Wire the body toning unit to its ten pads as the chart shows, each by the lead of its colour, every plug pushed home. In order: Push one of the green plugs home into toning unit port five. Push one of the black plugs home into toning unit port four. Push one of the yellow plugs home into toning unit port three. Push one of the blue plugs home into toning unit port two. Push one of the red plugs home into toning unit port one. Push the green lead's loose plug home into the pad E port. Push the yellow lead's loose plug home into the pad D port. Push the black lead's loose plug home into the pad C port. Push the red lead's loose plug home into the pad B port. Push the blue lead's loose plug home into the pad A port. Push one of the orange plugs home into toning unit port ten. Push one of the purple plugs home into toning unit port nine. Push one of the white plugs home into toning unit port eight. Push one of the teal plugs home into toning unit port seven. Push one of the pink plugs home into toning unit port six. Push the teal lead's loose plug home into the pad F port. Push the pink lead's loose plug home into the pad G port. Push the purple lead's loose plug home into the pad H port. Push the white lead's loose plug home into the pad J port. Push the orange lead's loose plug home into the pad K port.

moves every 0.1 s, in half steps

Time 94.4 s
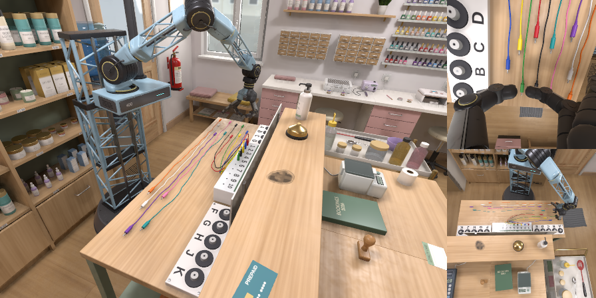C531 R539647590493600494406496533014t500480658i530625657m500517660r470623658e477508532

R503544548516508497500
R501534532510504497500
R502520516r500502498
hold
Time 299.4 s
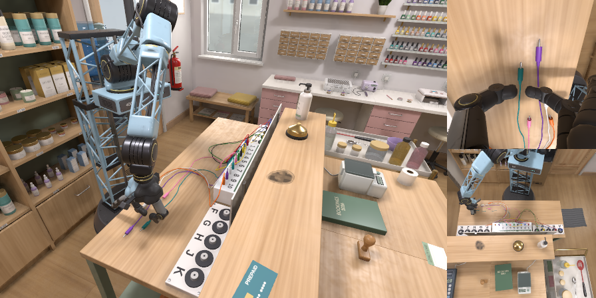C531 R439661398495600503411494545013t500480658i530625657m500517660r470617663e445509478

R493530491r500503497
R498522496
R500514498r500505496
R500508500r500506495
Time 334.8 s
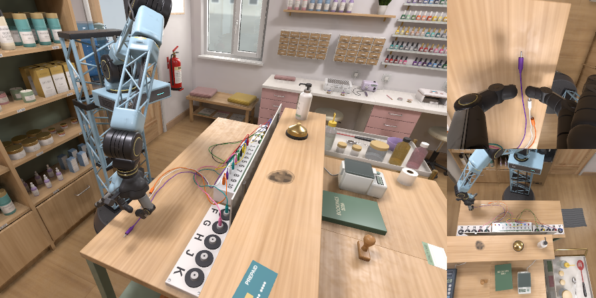C531 R428654397495600502407494537013t500480658i530624658m500517660r470625657e440505477

R490522483
R488534475
R488538475
R490534483498500498500
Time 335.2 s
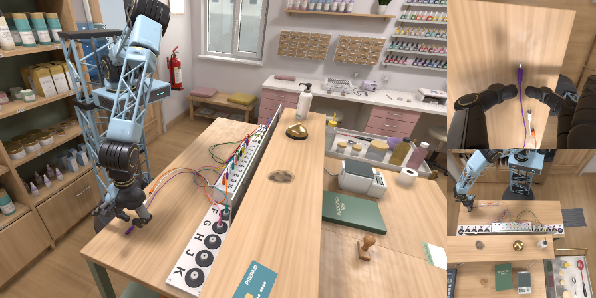C531 R426661392495600503407494537013t500480658i530624658m500517660r470625657e440511472

R495528490
R497520494
R500516498
R500510500
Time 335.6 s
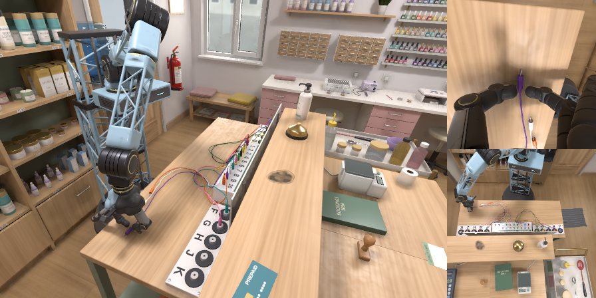C531 R426666391495600502407495537013t500480658i530624658m500517660r470625657e439514470

hold
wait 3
R500500500
R500504500
hold
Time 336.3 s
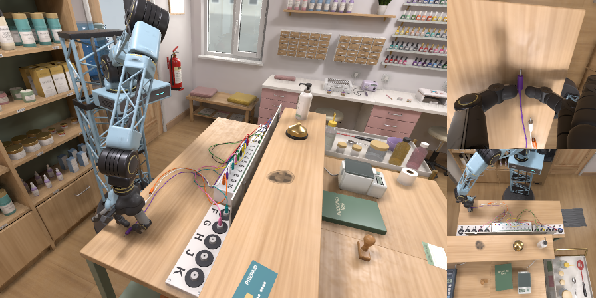C531 R425666391495600502407495538013t500480658i530624658m500517660r470625657e439514469

R500504500
R500502500
hold
R500502500t500503500m500497500
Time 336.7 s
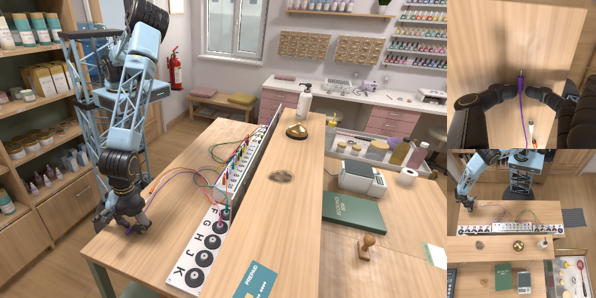C531 R425667391495600502407495538013t500480658i530624658m500517660r470625657e439515469

Rt500505500m500495500
Rm500495500
Rt500504500m500495500
Rt500500499i500500499m500498498r500499501
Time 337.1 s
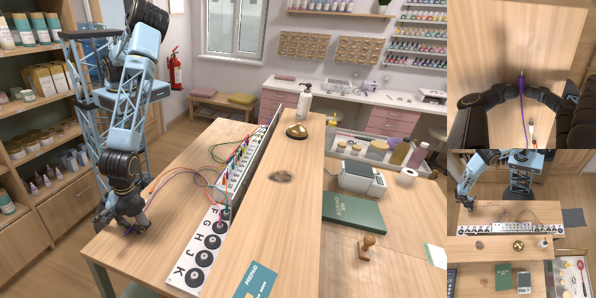C531 R425667391495600502407495538006t500484658i530624658m500513661r470625657e439515469

Rt500503498i500498502m500493496r500495504
R500502500t500505496i500494505m500489493r500493506
R500502500t500506496i500492506r500493506
Rt500506497i500492506m500492496r500492506
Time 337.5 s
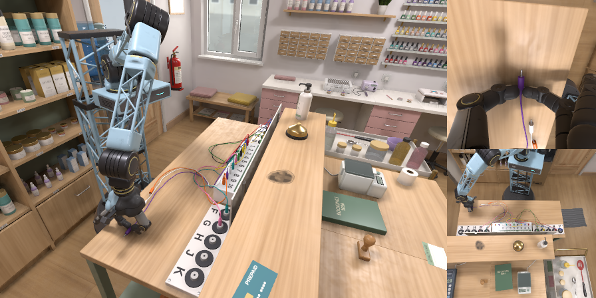C531 R425667391495600502407495538004t500484657i530619662m500511659r470620661e439515469

R500502500i500492506m500491496r500492506
Rt500506497i500492505m500490495r500492506
Rt500507497i500493504m500489495r500492505
Ri500495503r500492505
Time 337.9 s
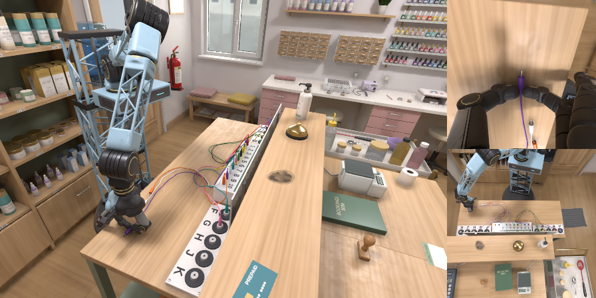C531 R425667391495600501407495538003t500485657i530607670m500512659r470609669e439515469

Ri500493504r500493504
Ri500493504r500493504
hold
Ri500496502r500495502
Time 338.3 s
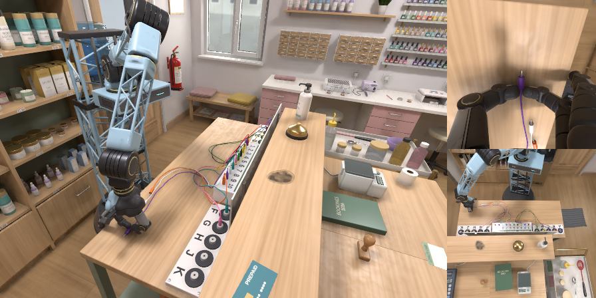C531 R425667391495600501407495538003t500485657i530600674m500512659r470601674e439515469

R500494500
R500484502i500497501m500489494r500496502
R502460504502500500500t500507496r500495502
R505430510506502497500i500497501
